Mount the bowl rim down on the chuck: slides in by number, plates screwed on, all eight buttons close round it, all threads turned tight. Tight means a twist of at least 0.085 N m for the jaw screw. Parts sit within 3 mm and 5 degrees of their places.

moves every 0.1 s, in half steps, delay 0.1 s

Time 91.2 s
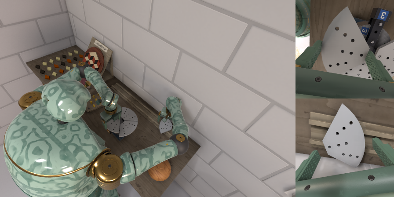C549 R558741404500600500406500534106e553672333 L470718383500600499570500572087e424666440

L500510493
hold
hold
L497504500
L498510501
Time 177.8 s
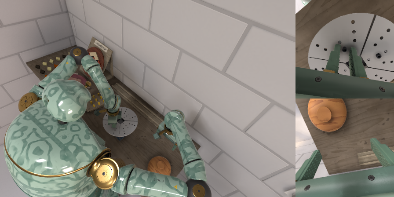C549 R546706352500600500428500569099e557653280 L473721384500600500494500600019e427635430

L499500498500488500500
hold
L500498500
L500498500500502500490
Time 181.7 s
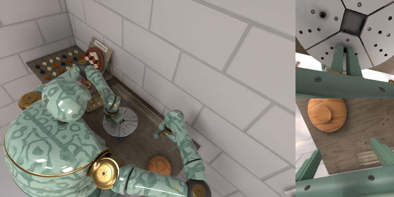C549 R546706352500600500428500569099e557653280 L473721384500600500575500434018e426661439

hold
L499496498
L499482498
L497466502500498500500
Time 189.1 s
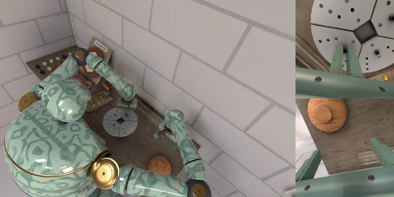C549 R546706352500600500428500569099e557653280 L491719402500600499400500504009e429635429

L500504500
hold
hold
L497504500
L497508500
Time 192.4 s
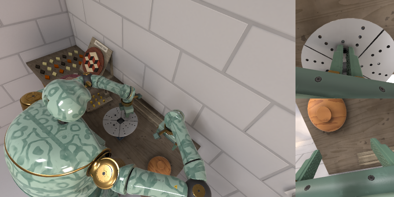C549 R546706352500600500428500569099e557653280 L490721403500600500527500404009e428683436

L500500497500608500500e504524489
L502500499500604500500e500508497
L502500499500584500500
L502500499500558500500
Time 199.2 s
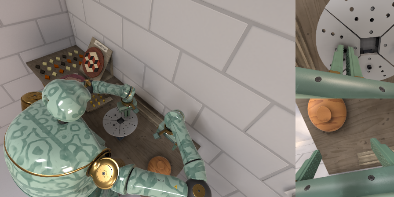C549 R546706352500600500428500569099e557653280 L491721403500600500408500461008e430692431

hold
L500498500499502498500
hold
hold
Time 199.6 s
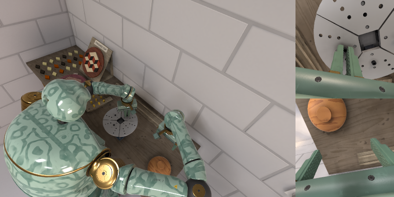C549 R546706352500600500428500569099e557653280 L491721403501600499403500475008e430693431

L500498497500482500511
L500498497500464500500
L499498498500442500500
L497500500500422500500e497478512
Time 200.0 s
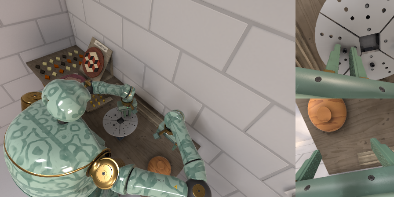C549 R546706352500600500428500569099e557653280 L491721402501600499407500463019e430692431

L497498500500404500500
L500500500500392500500
L500498500500386500500e495462514
L499498498500386500500
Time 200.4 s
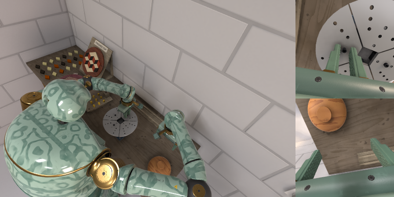C549 R546706352500600500428500569099e557653280 L491721402500600499452500412019e429685435

L499500498500386500500
L498500501500384500500
L498498501500386500500e496462508
L499498498500386500500
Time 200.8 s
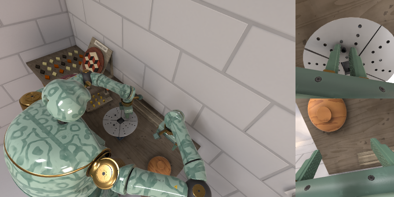C549 R546706352500600500428500569099e557653280 L491721402500600499536499407019e428676437

L499498498500386500500
L500498500500384500500
L498500501500386500500
L497500500500386500500
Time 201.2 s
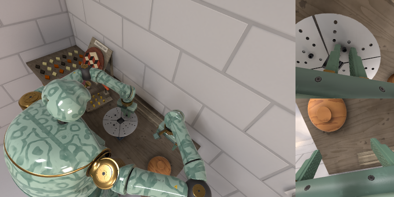C549 R546706352500600500428500569099e557653280 L491721402500600499594500466019e428667438

L499498498500386500500
L499498498500384500500
L499498498500386500500
L499498498500386500500
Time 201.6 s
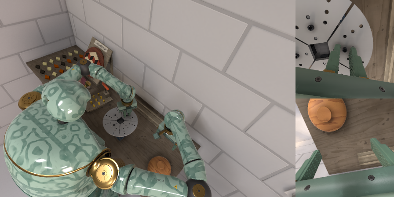C549 R546706352500600500428500569099e557653280 L491721402500600499587500550019e428658437

L500498500500384500500
L498498501500384500500
L498498501500386500500
L499498498500386500500
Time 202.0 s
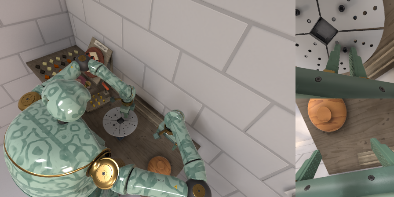C549 R546706352500600500428500569099e557653280 L491721402500600499519501598019e428648435

L499500498500384500500
L500500500500386500500
L499498498500386500500
L497498500500390500500
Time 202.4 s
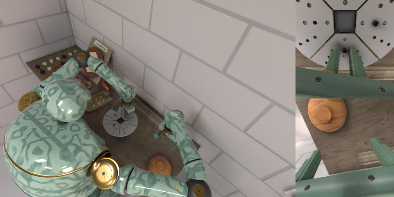C549 R546706352500600500428500569099e557653280 L491721402500600499437501578019e430639431

L497498500500410500500
L500498500500440500490
L500500500500480500500
L500500500500520500491
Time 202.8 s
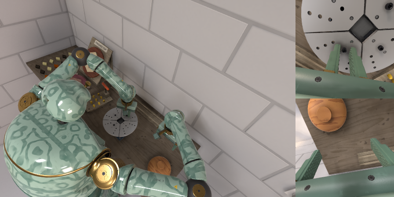C549 R546706352500600500428500569099e557653280 L490721402500600499403500523009e431632426

L499500498500554500500
L499500498500576500500
L499500498500592500500
L500500500500604500500
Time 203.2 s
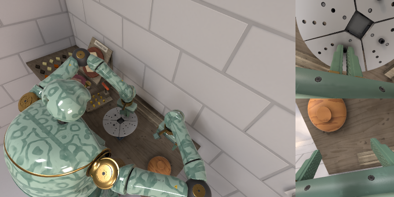C549 R546706352500600500428500569099e557653280 L490721402500600499415500553009e430636428

L500500500500608500500
L500500500499608498500
L500500497500608500500
L500500497500608500500
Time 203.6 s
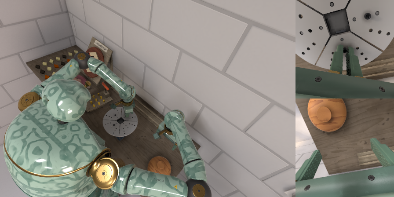C549 R546706352500600500428500569099e557653280 L490721402500600499478501598009e429645434

L500500497500608500500
L499500498500608500500
L500500500500608500500
L502500499498608501500
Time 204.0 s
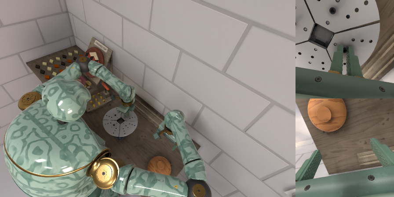C549 R546706352500600500428500569099e557653280 L490721402500600500556500583009e428654437

L500498497500610500500
L500498497499610498500
L500498497499608498500
L500498497500608500500
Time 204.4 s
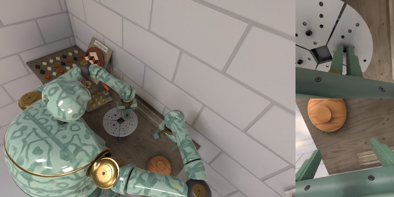C549 R546706352500600500428500569099e557653280 L490721402500600500599500516009e428663438

L500498497500608500500
L500498497500608500500
L500498497499608498500e500546497
L500498497499608498500
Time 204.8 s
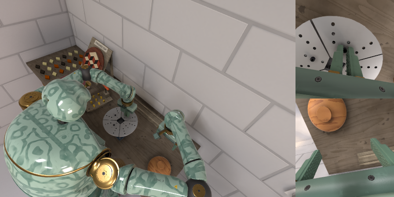C549 R546706352500600500428500569099e557653280 L491721402500600500579500439009e428671438

L500498497500608500500
L500498497500610500500
L499498498500608500500
L499498498500608500500e503544488
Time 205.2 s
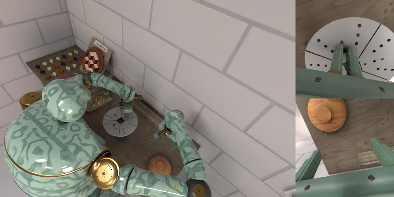C549 R546706352500600500428500569099e557653280 L491721403500600500510500401009e428679436

L500498497500610500500
L500498497500610500500
L499498498500608500500
L499498498500604500500
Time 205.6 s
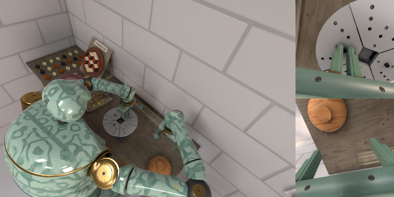C549 R546706352500600500428500569099e557653280 L491721403500600500434500425009e429688434

L502498499500584500500e505530484
L500498497500560500500
L500498497500532500500
hold
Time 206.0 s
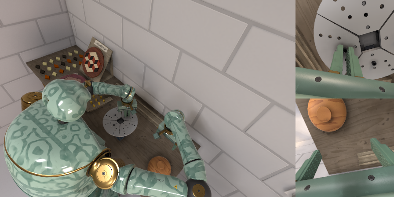C549 R546706352500600500428500569099e557653280 L491721403500600500402500478009e430694431

hold
L500498497499484498510
L499498498499464498500
L499498498500440500500
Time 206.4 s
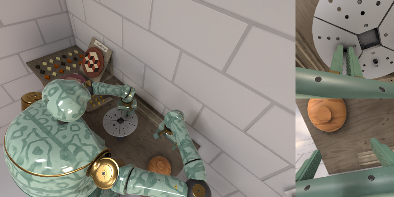C549 R546706352500600500428500569099e557653280 L491721403500600499402500479013e430694431

L500498500500420500500
L500500500500402500500e495472514
L497500500500390500500
L497498500500384500500
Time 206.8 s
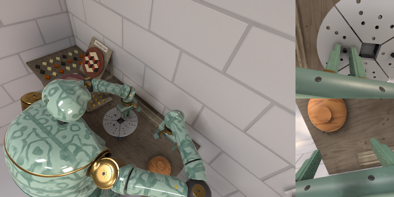C549 R546706352500600500428500569099e557653280 L491721402500600499429500430019e429689433

L500498500500384500500e495462514
L500498500500386500500
L499500498500384500500
L497498500502384499500
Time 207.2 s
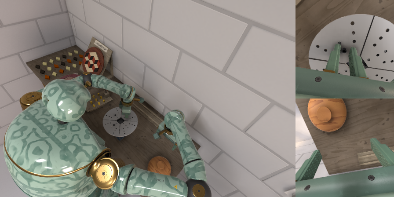C549 R546706352500600500428500569099e557653280 L491721402500600499508499400019e428680436

L498498501502384499500
L500498500500384500500e498464504
L499500498499384498500
L499500498500384500500
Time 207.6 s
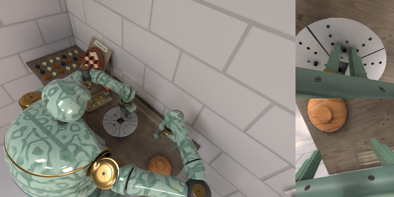C549 R546706352500600500428500569099e557653280 L491721402500600500581500442019e428671438

L500498500500386500500
L500498500500384500500
L497498500500384500500
L497498500500386500500
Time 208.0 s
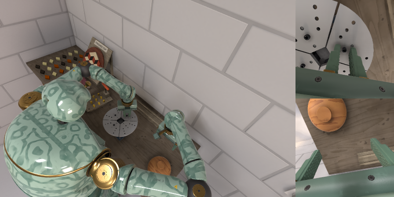C549 R546706352500600500428500569099e557653280 L491721402500600500597500525019e428661438

L499498498500386500500
L499498498500384500500
L500498500500384500500
L500500500500384500500
